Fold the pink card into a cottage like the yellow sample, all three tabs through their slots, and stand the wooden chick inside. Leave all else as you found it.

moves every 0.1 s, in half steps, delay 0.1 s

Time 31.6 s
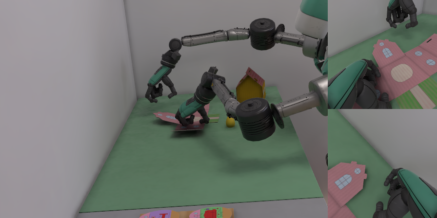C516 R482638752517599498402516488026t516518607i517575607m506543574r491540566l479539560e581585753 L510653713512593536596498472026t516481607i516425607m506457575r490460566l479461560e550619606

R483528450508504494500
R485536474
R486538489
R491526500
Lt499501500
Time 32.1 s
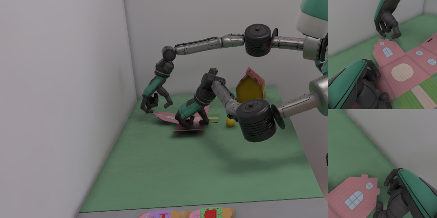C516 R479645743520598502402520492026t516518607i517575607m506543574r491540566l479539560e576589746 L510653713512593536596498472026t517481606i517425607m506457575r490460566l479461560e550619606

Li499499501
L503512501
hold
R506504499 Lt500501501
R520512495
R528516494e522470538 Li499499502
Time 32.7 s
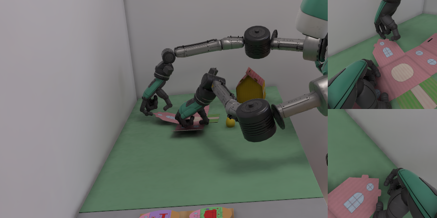C516 R479647743520598502402520492026t516518607i517575607m506543574r491540566l479539560e576590746 L510653713512593536596499472026t516481606i516425607m506457575r490460566l479461560e550619606

R531512495e521474536
R524500495497500499500e519478526
R519486498
R515476500495498498500 Li499498502
R513472500492498497500
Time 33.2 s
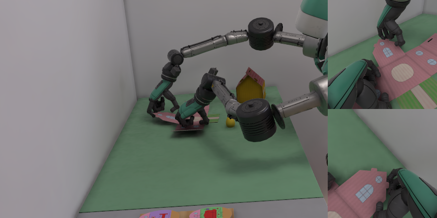C516 R486647741520598501402520491026t516518607i517575607m506543574r491540566l479539560e582583755 L510653713512593536596499472026t516481606i516425607m506457575r490460566l479461560e550619606

R517470499488498497500
R522468496486496498500
R530466497486496498500
R533470496486496498500
R538472496486498498500 Lt499501501
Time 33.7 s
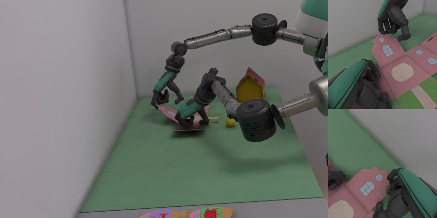C516 R491640740522597493403520487026t516518607i516576607m506543574r491540566l479539560e586581760 L510653713512593536596499472026t516481606i516425607m506457575r490460566l479461560e550619606

R543474493485498496500 Li499497502
R547478491489498496500e538484535
R552482489e543476531
R559490485497500499500i500499500e546474532
R567502487e551488538
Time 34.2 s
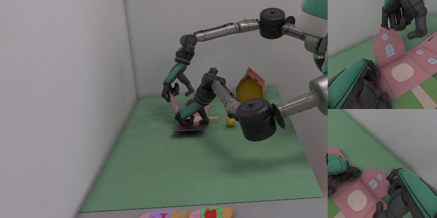C516 R502633738523596484404520483026t516518607i516576607m506543574r491540566l479539560e596576769 L510653713512593536596499473026t516481607i516425608m506457575r490460566l479461560e550618606

R567510488e554494539
R569522488i500499500e550512541
R566536489e545524539
R558546491i500498500e539524532 L500514500
R541540494e527516520
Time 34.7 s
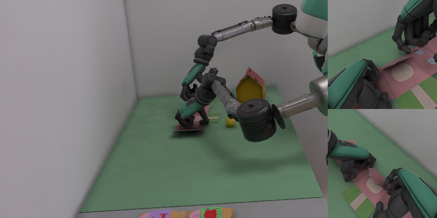C516 R520638734523596483404520483026t516518606i516575608m506543574r491540566l479539560e611578780 L511653713512593536596499472026t516481607i516425608m506457575r490460566l479461560e550619606

R522526496e513508509
R501500511e506502504
R486472535e504494500 Li499496501
R474460558i500501500
R468464573
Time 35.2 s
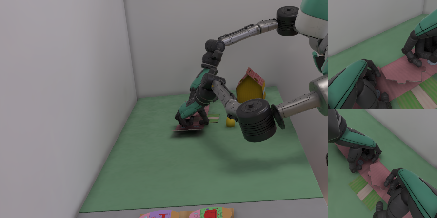C516 R523638738523596483404520483025t516518606i516574608m506543574r491540566l479539560e613579781 L510653713512593536596499472026t516481607i516425607m506457575r490460566l479461560e550619606

R460482580500498500500 L504506503
R452496586499498503500 L507494506499502498500t499502500i499497502
R450510587497496508500 L515486513500506500500i499497502
R454516586496492515500 L524484524500510500500t500501500
R460522580494488525500e494532505 L535488532500514500500t500499500i500502499e498490519
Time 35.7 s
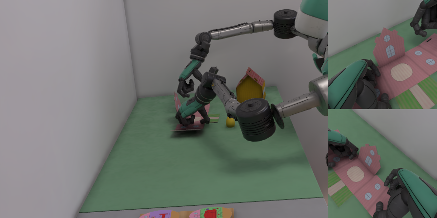C516 R513636756521596482403518481026t516518607i516575608m506543574r491540566l479539560e610582781 L512652714513593536596498471029t516483607i516422609m506457575r490460566l479461560e550618607

R465526576492484530500 L537496538500516500500t501499500i501503499e497492521
R469534565492486530500 L534502535500516500500
R475542551494488525500 L527510525500512500500i500501499
R482548533497492517500 L517514517500508500500
R492556515 L510520507
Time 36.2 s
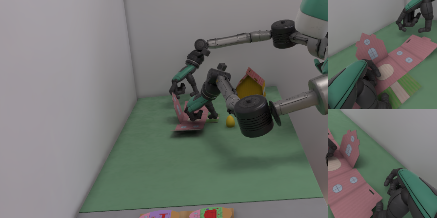C516 R504644775500598478405494470026t516518607i516575608m506543574r491540566l479539560e608594782 L521652722517593533591498459026t516482607i516425608m506457575r490460566l479461560e550618612

R497550504499498503500 L503518501
hold
R500508500 L499512498
Lt499500500i500501501
hold
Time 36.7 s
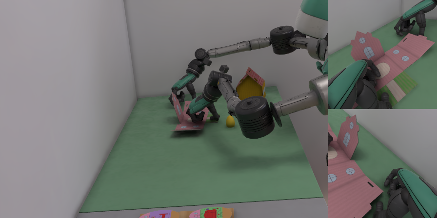C516 R503651777498597478405491469025t517519606i516575608m506543574r491540566l479539560e607597782 L521653723517593534591499458026t517481606i516424607m506457575r490460566l479461560e550619612

R500506496
R498504486
R496500473500502500500e503488501
R495490471499502498500
R495478476 Lt498500501
R496462482494500496500 Li499501502
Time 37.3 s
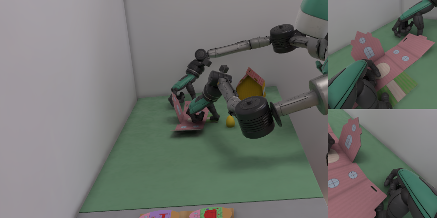C516 R502650772499597478405492469026t516519606i516575608m506543574r491540566l479539560e607595782 L521653723517593534591499458026t517482606i517425607m506457575r490460566l479461560e550618612

R496452482489500494500
R493448477483500492500
R493450470479500492500
R492454464476498491500 L502514499i500500501
R492462460473498490500
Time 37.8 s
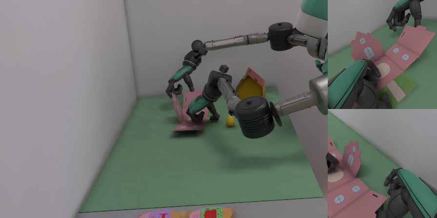C516 R501638766504594465405493470026t516518607i516575608m506543574r491540566l479539560e603593779 L521653723517593534591499458026t517482607i516425608m506457575r490460566l479461560e550618612

R491476451478498490500
R492488449482502491500 Lt498500500
R492494449492506488500
R492500455499510483500 Li499500501
R493498461505514478500
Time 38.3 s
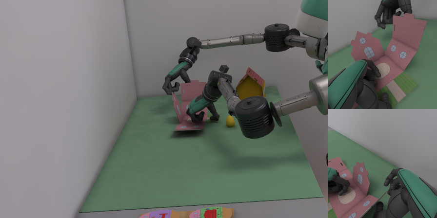C516 R500633754510587452404496472026t516518607i516575608m506543574r491540566l479539560e600593777 L521653723517593534591499458026t517482606i516425607m506457575r490460566l479461560e550618612

R496498467507520472500 Li499499501
R499496470508522470500 Lt497499500
R502498471506520471500
R505498473504516476500
R510500478503512483500
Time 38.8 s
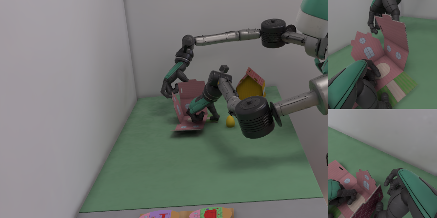C516 R500632745523585453403519486026t516518607i516575608m506543574r491540566l479539560e596587772 L521653723517593534591499458026t516481606i516425607m506457575r490460566l479461560e550618612

R516500482502506490500
R520502486 Li500500502
R520500491
R519502493
R514502496 Lt498500501i499499502
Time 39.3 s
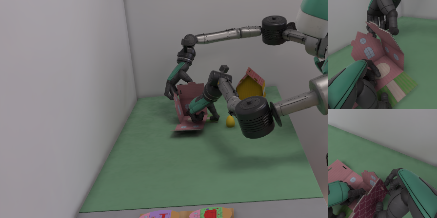C516 R504632741528583452404527492026t516518607i516575608m506543574r491540566l479539560e597585773 L521653723517593534591499458026t516481606i516425607m506457575r490460566l479461560e550618612

hold
hold
hold
R501500497
R502500495 Lt499501501
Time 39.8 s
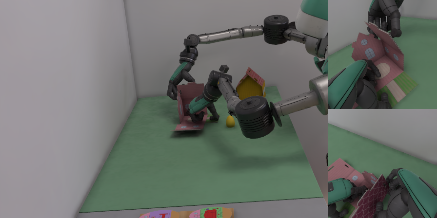C516 R506632740528583452404528492026t516518607i516575608m506543574r491540566l479539560e599585775 L521653723517593534591499458025t516481606i516425608m506457575r490460566l479461560e550618612

R502500495
R499502494
R497502495500502500500
R497502495e501490497
R498502496e501490497
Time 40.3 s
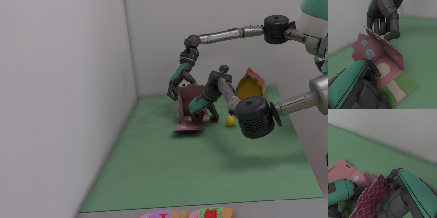C516 R506632738527583452404527493026t516518607i516575608m506543574r491540566l479539560e599584775 L521653723517593534591499458026t516481607i516425608m506457575r490460566l479461560e550619612

R498502496e502498499
Re500502500
R499502498
Rt501500500 Lt499501500i499498501
hold
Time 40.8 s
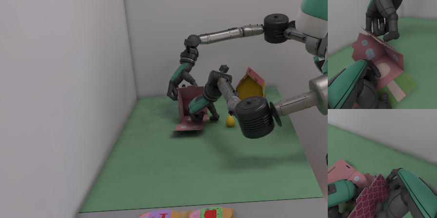C516 R506632738528583452404527493026t516519606i516575608m506543574r491540566l479539560e599584775 L521653723517593534591499458026t516481606i516425608m506457575r490460566l479461560e550618612

hold
R498502496
R499502494
R498504492 Lt500502501
R497504493
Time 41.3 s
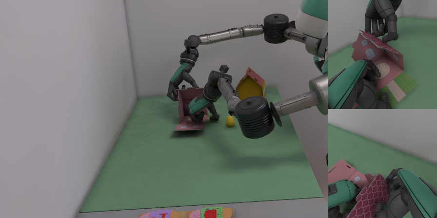C516 R506633737528583452404528493026t516519606i516575608m506543574r491540566l479539560e599584774 L521653723517593534591499458026t516481606i516425607m506457575r490460566l479461560e550618612

R495506494
R496506495
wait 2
R499500503
R499496507 Li499498502
R499494507
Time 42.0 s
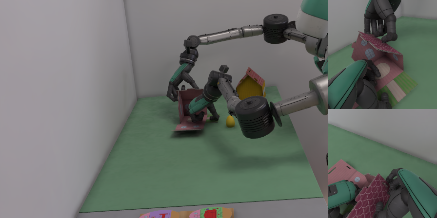C516 R505633737528583452404528492026t517518606i516575608m506543574r491540566l479539560e599584774 L521653723517593534591499458026t516481606i516425607m506457575r490460566l479461560e550618612

R498496505
hold
Li499497502
Rt499500500
R499502498 L501502497
R498506496500498500500 L498482496498502501500
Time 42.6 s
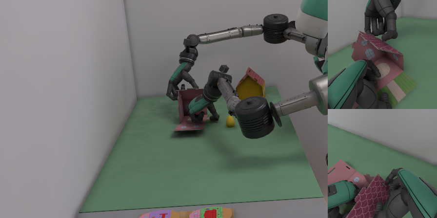C516 R505632737528583452404528493026t516519606i516575608m506543574r491540566l479539560e599584774 L521653723517593534591499458027t516482607i516424608m506457575r490460566l479461560e550618612

R497506495 L491464486495508504500
R498504496500498500500 L481454469494516511500t500499499i500500499
R501500497 L474460453491522518500i500502498
L469468444490526520500
L460474437489524518500e500478449
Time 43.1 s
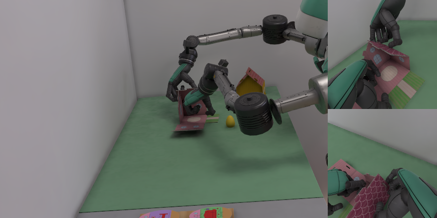C516 R505633736528583453404528491026t516519606i516575608m506543574r491540566l479539560e598584774 L517645716512596527585504448027t516482606i516424608m506457575r490460566l479461560e549615608

L448484427493516512500i500501500e503482446
L436492420497508508500
L429500414499504503500
L426502413
L427504415
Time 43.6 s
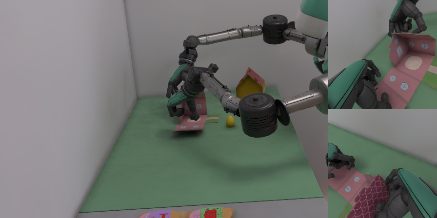C516 R505633736528583453404527491026t516518606i516575608m506543574r491540566l479539560e598584774 L499642694506597522578509438026t516482606i516425608m506457575r490460566l479461560e551612592

L435512427
L452528445
L472542469e506510489
L489548492
L501542511
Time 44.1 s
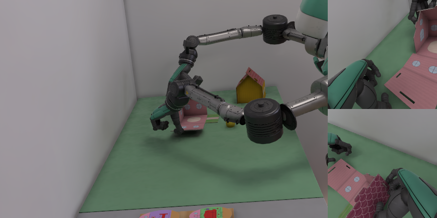C516 R505633737528583453404528491026t516518606i516575608m506543574r491540566l479539560e598584774 L489648683507597522578508438026t516482606i516425608m506457575r490460566l479461560e552614587

L505528524
L505508529
L506492528
L507478523499500498500
L503462516500500496500
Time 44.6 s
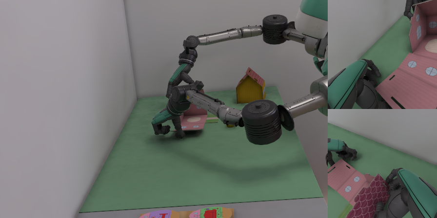C516 R505633737528583453404528491026t516518606i516575608m506543574r491540566l479539560e598584774 L490651689507597522578508438026t516482606i516425608m506457575r490460566l479461560e551615592

L502450514504500494500t501500500
L503444521509500491500
L504444527515500489500
L507446534520502486500t499500500
Rt501500500 L508456540521502484500t501500500
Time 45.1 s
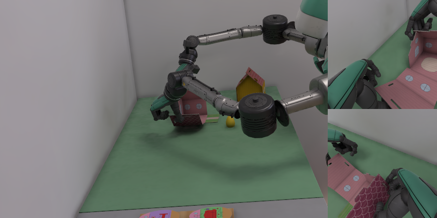C516 R505633737528583453404528491026t516518606i516575608m506543574r491540566l479539560e598584774 L491639694514595529579507439026t517482606i516425608m506457575r490460566l479461560e550612595

L509470547521502484500t501500500e494498529
L508488551518502487500e496502533
L509502558515500491500e496506535
L512504558510494493500
L517500556502486495500
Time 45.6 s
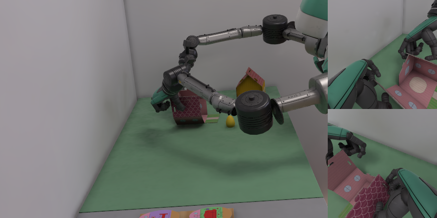C516 R505633737528583453404528491026t517518606i516575608m506543574r491540566l479539560e598584774 L493635707525587543579507439026t517482606i516425608m506457575r490460566l479461560e549612603

L521490550498480496500
L525486544499476498500
Rt499500500 L523488536499478498500t500499501
L522490532499482498500
L517494527499486498500
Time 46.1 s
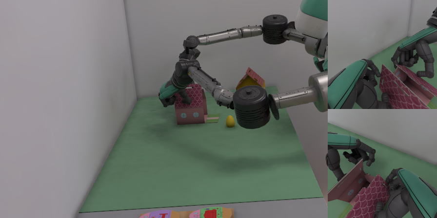C516 R505633737528583453404528491026t516518606i516575608m506543574r491540566l479539560e598584774 L499632719520586546589504455026t517481607i516425608m506457575r490460566l479461560e548610610

L513498523t499500500
L509500515
L503500507
Rt500500501
hold
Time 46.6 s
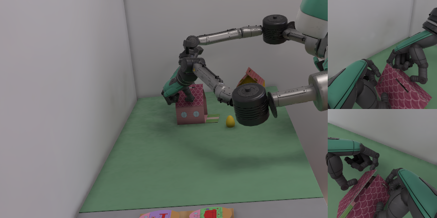C516 R505633737528583453404528491026t516518607i516575608m506543574r491540566l479539560e598584774 L501632723519586547590503458026t515481607i516425608m506457575r490460566l479461560e548609613

hold
Rt501500500 Lt501501500
L503500501
R501502497 L502500504
R500502496 L503502505
R500502496 L503502507t501500500
R500504496 L503504507
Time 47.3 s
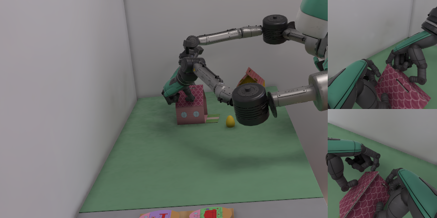C516 R505633736528583452404528491026t516519606i516575608m506543574r491540566l479539560e598584774 L501632723519586547590503457026t516482606i516425608m506457575r490460566l479461560e548609613

R500504496 L501504506
R500506496 L501506506t502500500
hold
L500504504
R500502500t502500501 L499500498
R501498502 L497494495t503500500
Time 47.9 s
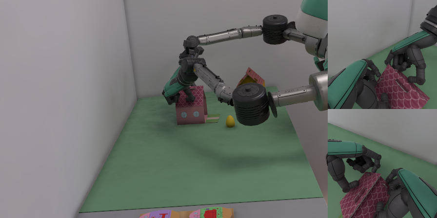C516 R505633736528583452404527491026t516519606i516575608m506543574r491540566l479539560e598585774 L501632724519586547590503457026t515481606i516425608m506457575r490460566l479461560e548609614

R501496502 L497492495
Lt500501500
Rt499500500 Lt499500500
hold
R501500502t499500499 Lt499500500
hold
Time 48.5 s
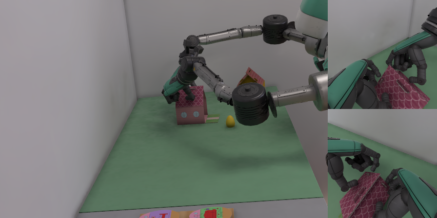C516 R505633737528583453404528491026t517519607i516575608m506543574r491540566l479539560e598584774 L501631723519586547590503457026t517482606i516425608m506457575r490460566l479461560e548609613

hold
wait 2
R495492513501500502500 L492488488500498500500
R489488527502498504500 L487476477500494500500
R487494528506494513500 L494460474504486500500e497480475
R491506519508490523500e515502513 L512456474506478499500
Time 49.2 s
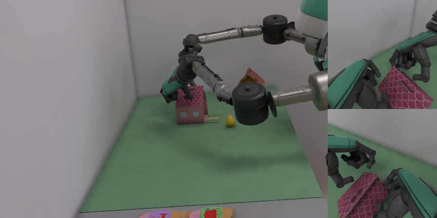C516 R504631740527584453404526491025t516519606i516575608m506543574r491540566l479539560e598585774 L499628721517586547592503460026t516482606i516425608m506457575r490460566l479461560e548607611

R496514515512488530500e525502521 L535460471507472501500
R500518513513488532500 L556470463509468500500
R501524506511488528500 L568486457509464500500
R502526499508490523500 L575498454508464498500
R504528489506494513500 L578502455508464498500
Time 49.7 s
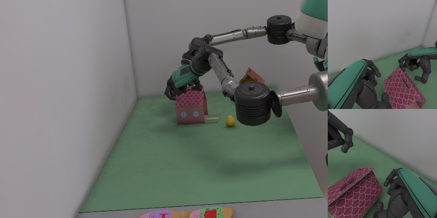C516 R502636744511593464402505484025t516519606i516575608m506543574r491540566l479539560e603586778 L508621713504583556598506483026t516482606i516425608m506457575r490460566l479461560e548606601

R510526484503498505500 L580502454508464498500e507504468
R517516483 L579502452508464498500e506500475
R524506489500502500500 L579502452508464498500e504500485
R524500495500514500500 L580504454508466498500e501504497
R521500501501526502500 L579504456508466498500e497504508
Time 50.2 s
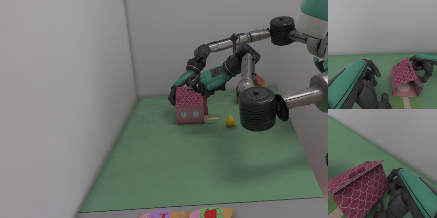C516 R505641741506594467402500482025t516519606i516575608m506543574r491540566l479539560e607587781 L527621701486578561599505516026t516482606i516425608m506457575r490460566l479461560e550607593

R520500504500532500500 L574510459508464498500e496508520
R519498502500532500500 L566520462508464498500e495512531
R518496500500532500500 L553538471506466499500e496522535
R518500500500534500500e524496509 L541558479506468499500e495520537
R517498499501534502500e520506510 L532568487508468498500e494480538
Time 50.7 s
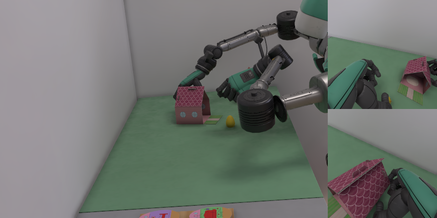C516 R510641741497594466400500510025t516519606i516575608m506543574r491540566l479539560e616583784 L544626690466573560588503547026t516482606i516425608m506457575r490460566l479461560e549611599

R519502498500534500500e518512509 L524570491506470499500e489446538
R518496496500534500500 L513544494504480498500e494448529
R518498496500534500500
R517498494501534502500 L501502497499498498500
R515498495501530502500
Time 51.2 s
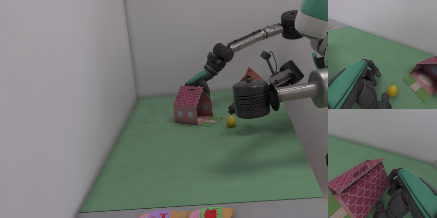C516 R514641741487594469408500538025t516519606i516575608m506543574r491540566l479539560e619583785 L548637688456571556579500562026t516482606i516425608m506457575r490460566l479461560e548603604

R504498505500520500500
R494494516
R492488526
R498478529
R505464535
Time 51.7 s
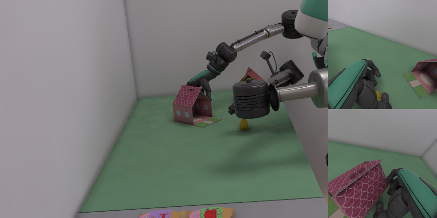C516 R514640743483594470413500549025t516519606i516575608m506543574r491540566l479539560e619583785 L547637688456571555579500562026t516482606i516425608m506457575r490460566l479461560e548603605

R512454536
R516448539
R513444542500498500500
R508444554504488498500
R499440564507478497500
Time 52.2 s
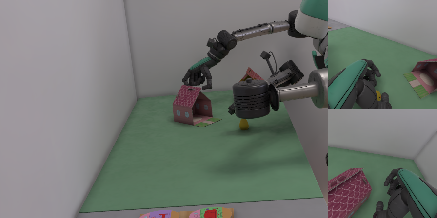C516 R517629753483594470412500548025t516519606i516575608m506543574r491540566l479539560e626584788 L548637688456571556579500562026t516482606i516425608m506457575r490460566l479461560e548603605

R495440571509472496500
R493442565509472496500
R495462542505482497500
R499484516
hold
